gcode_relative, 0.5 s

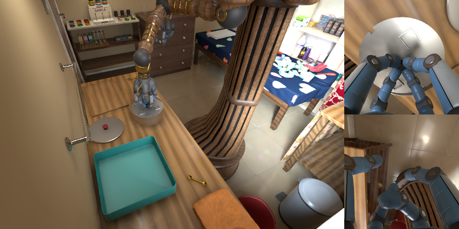R 480 -366 219, 14 -1 -99, -99 6 -14, 19, tips 0 -64 179, 23 0 179, 0 -26 113, -22 -1 179. L 467 324 118, 0 0 -100, 74 67 0, 11, tips 0 17 178, 17 0 179, 0 -14 178, -14 0 178. Base. Camera 215 1134 798, 9 -73 -67, -99 -14 1

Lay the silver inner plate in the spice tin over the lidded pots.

T1 G91 G1 X-0.2 Y-0.4 Z-0.1 A0.0 B0.0 C0.0 S19.1
T2 G91 G1 X10.1 Y-28.7 Z-4.8 A1.7 B0.5 C-0.4 S0.0
